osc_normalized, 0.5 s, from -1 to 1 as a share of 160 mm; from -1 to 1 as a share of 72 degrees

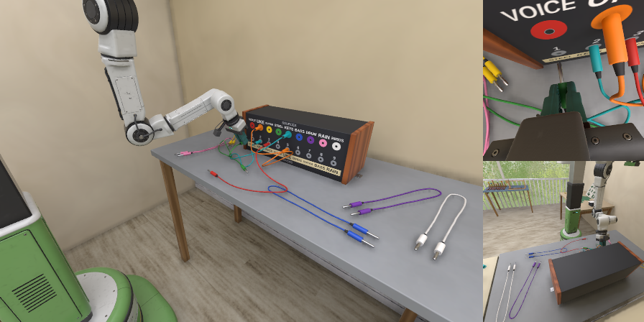R 727 -136 915, 49 -3 -87, -6 -100 1, 12. Base. Camera 4 -770 1289, 67 60 -45, 66 -75 -3

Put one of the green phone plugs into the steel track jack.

[0.084, -0.016, 0.002, 0.000, 0.000, 0.000, 0.99, 0.000, 0.000, 0.000]
